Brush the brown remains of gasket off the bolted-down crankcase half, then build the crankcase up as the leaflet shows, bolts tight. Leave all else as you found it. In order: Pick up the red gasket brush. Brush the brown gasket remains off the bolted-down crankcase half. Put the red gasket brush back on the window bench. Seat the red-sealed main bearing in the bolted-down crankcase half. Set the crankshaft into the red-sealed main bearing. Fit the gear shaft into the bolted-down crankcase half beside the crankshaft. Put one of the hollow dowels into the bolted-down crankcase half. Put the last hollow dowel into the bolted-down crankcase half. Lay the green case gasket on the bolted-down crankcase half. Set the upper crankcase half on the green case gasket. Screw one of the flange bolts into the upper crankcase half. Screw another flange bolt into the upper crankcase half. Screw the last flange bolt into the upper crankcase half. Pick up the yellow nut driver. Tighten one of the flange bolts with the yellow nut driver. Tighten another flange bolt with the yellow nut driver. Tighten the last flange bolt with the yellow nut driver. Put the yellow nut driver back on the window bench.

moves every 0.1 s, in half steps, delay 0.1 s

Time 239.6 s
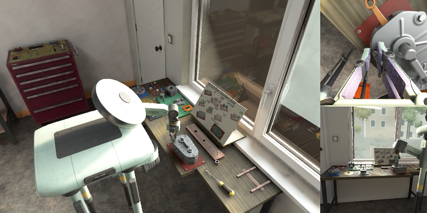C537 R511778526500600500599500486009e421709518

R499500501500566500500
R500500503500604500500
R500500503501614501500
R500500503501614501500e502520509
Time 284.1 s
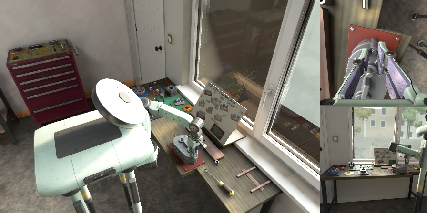C537 R543778492500600500429500430016e463711534

R499500501500380500500e496494498
R499500501500382500500e497506503
R499500499500382500500e499496499
R499500499500380500500e500502500
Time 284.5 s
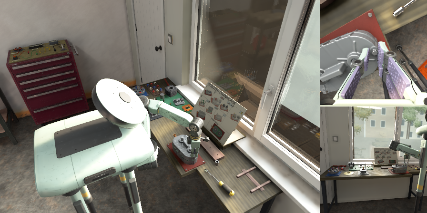C537 R542778492500600500510500401016e463709534

R499500499500380500500e499498499
R499500499500384500500e499506501
R499500499500382500492e500500500
R500500500500384500500e501504501
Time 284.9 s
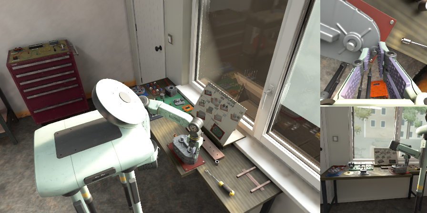C537 R542778492500600500585500447016e462709534

R500500500500396500500e501506501
R500502500500482500500
R500500500500570500497
R500500503501610501500e505542514
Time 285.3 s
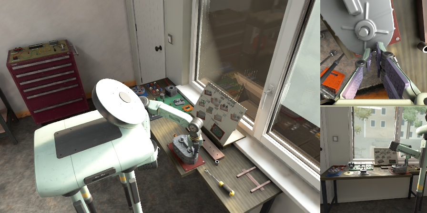C537 R542778491500600500600500502008e463711534

R500500503500618500500e505532509
R500500503500618500500
R500500503500618500500
R500500503500618500500
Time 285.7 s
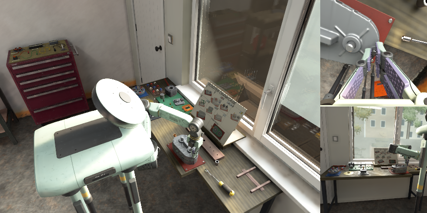C537 R542778491500600500566500425007e464718536

R501500501500618500500
R501500501500618500500
R501500501500620500500
R501500501500620500500
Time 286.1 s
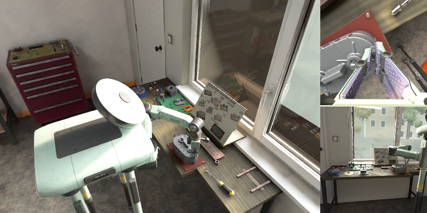C537 R543778491500600500483500401007e465725538

R501500501500620500500
R501500501500618500500e504514502
R501500501500616500500e497490500
R501500501500618500500e494482500
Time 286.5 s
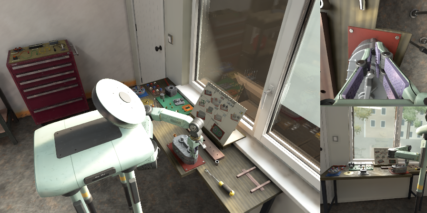C537 R543778491500600500412500453007e467731538

R501500501501620499500
R501500501501618499500e503508500
R500502500500618500500e499490499
R500502500500618500500
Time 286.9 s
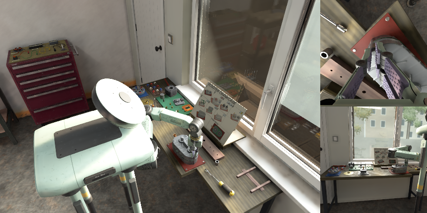C537 R543778491500600500408500540007e467730538

R500502500500618500500e501510501
R500502500500618500500e497494500
R500502500500616500500
R499502501500618500500
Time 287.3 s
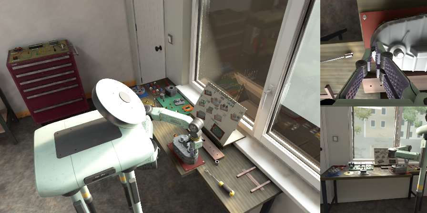C537 R542778491500600500474500597007e467730538

R499502501500610500500
R500502500500568500500
hold
R500502500500504500500
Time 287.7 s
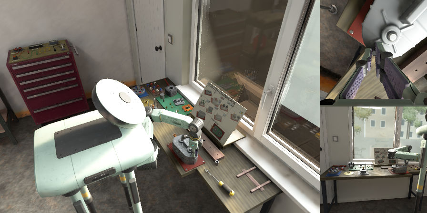C537 R542778491500600500545500589007e468734539

hold
R501502501500500500521
hold
hold
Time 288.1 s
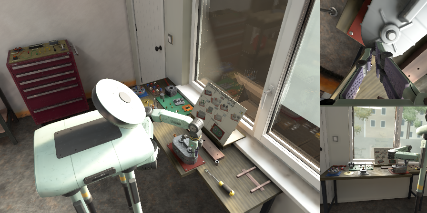C537 R542778491500600500547500588008e468734539

hold
hold
hold
R499496501
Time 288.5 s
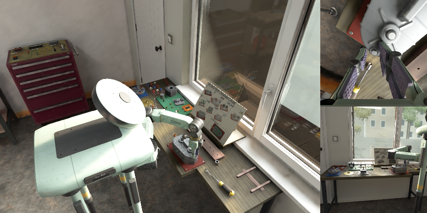C537 R543779491500600500547500588027e468735539

R499484501
R500470500500496500500
R508452490500482500500
R519446477500464500527e533446494
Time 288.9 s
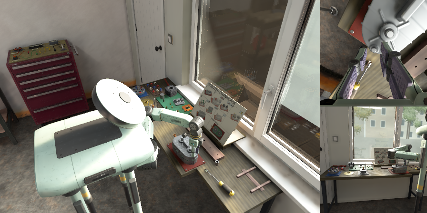C537 R543774491500600500544500590028e468733539

R536460459501440501500e550434492
R548482445500418500500
R554494440500408500500
R552498441500408500500
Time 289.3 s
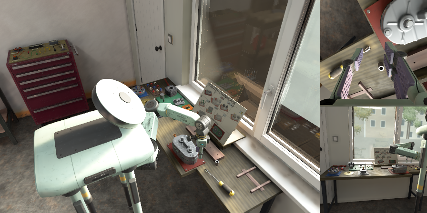C537 R551767481500600500496500600047e479720537

R555500439500404497500
R555502439500404497500
R554500440499406499500e575478469
R552500441499408499500e575490469
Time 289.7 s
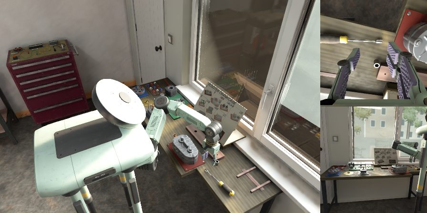C537 R563767468500600501431499573055e495708530

R554500440499404499500e579506468
R554500440500406497500e572502464
R552504441499408499500e573510461
R554508440499406499500e570506458
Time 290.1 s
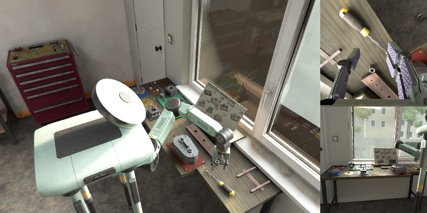C537 R575767455500600501400500509055e512707523

R551524446500412500500e560498456
R545542451501420499500
R531560463500442497500
R518570481499468499500
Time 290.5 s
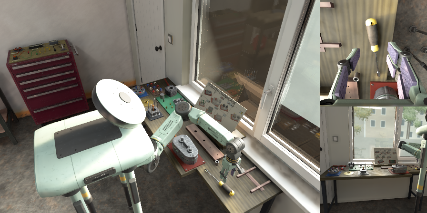C537 R585773443499600501414500449055e527708513

R506560495499486499500
R501540499
R500518500
hold
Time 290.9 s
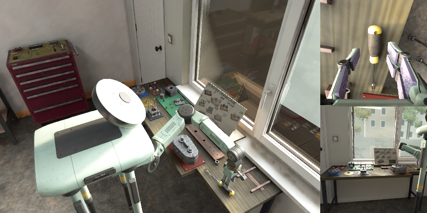C537 R587785441500600500419500441055e531712511

hold
R500500500
R500502500500500500493
R497514500500502500500
R497526500500504500500
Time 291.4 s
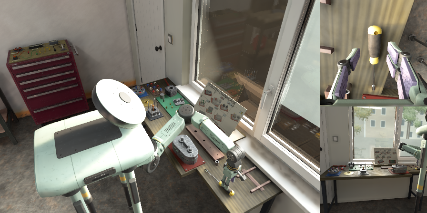C537 R587785441500600500419500441055e531712511

R497532500
R497536500
R499538501
R500536500
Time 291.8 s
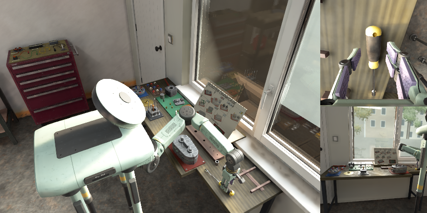C537 R586792441500600500418500443048e532716512

R500532500
R500526500
R500514500
hold
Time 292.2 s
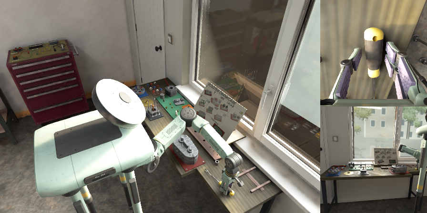C537 R586799442500600500418500443048e533719512

R500500500
R500500500500500500460
R500500500500500500460
R500500500500500500460
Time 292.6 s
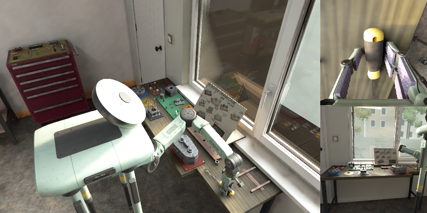C537 R586799441500600500418500443044e533719512

R500500500500500500460
hold
hold
hold
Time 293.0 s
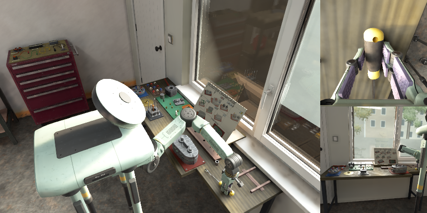C537 R586799441500600500418500443032e533719512

hold
hold
hold
hold
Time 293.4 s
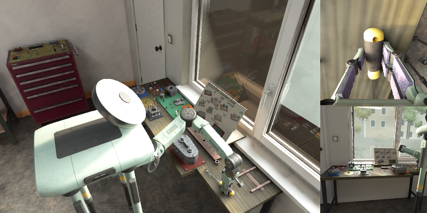C537 R586799441500600500418500443032e533719512

hold
R500484500
R500466500
R500444500
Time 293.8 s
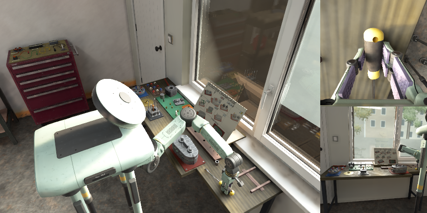C537 R586797441500600500418500443032e532719512

R500428500
R500420500
R500420500
R500420500e492478500
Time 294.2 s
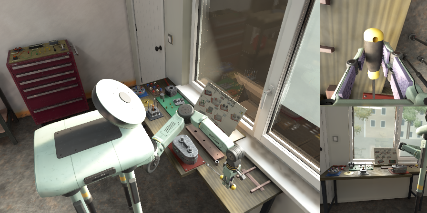C537 R586781441500600500418500443032e530712511

R499420499e499498501
R500422500e499494499
R500424503
R495424507500498500500
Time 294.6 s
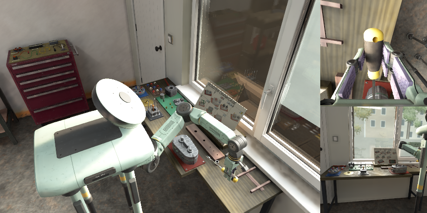C537 R586764442500600500418500443032e529708511

R489426518500494500500
R477436543501486501500
R465452565501478501500
R454474586500470500500
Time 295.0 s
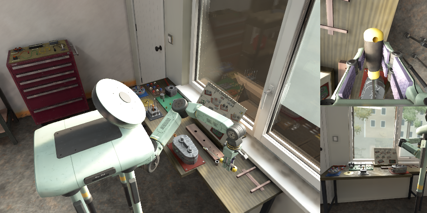C537 R582749448500600500423500437032e523701513

R446490598500464500500
R444498605500462503500
R443500604500464503500
R443502604501464501500
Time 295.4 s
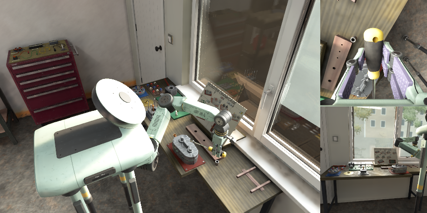C537 R571746470501600499443500418032e503700524

R443502604501464501500
R443500606501462501500
R443500606501462501500
R445500602501464501500
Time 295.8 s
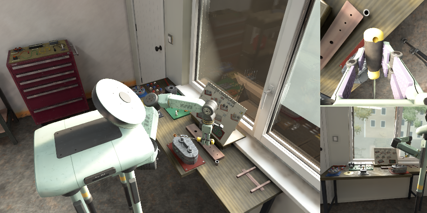C537 R558746493501600500468500405032e480702531

R443496604500464500500
R446480595499470493500
R452458584499476482500e404504487
R463432563499486466500e400510483
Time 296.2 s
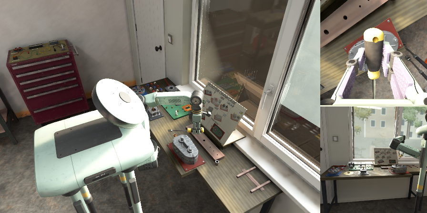C537 R546744514506600499492500400032e459705532

R472414550498496453500e399532484
R477414540497500440500
R481428536497500432500
R481452536496500425500
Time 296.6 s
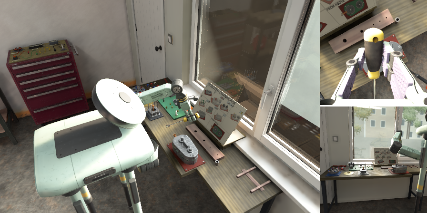C537 R540726525544590498496500400032e437713528

R482476533496502422500
R484490530496502422500
R485494528496500425500
R483500526496500425500e475674428
